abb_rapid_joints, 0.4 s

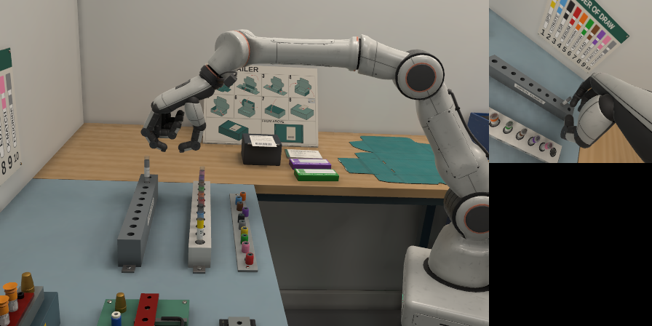R joints -9 25 67 -4 58 -34, 774 172 140, 4 2 -100, 92 39 4, 11, tips 24 44 154, 25 90 157, 9 61 105, -14 58 93, -31 57 83. Torso joints 337. Camera 268 1184 514, 29 -90 -33, -95 -32 6
MoveAbsJ [-9.2,24.8,67.4,-4.1,58.0,-33.5], vmax, fine, tool0;
g_MoveTo 10.7;
Set_thumb [23.8,43.7,154.1];
Set_index [24.9,90.1,156.5];
Set_middle [8.6,61.3,104.5];
Set_ring [-14.2,57.6,93.3];
Set_little [-30.5,56.7,83.3];
Set_torso [337.0];

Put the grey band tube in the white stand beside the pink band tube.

MoveAbsJ [-10.7,36.9,50.8,-7.6,62.7,-32.2], vmax, fine, tool0;
Set_thumb [23.9,43.2,154.2];
Set_index [24.9,89.7,156.4];
Set_middle [8.5,61.5,104.9];
Set_ring [-14.0,57.7,93.0];
Set_little [-29.6,55.3,84.6];
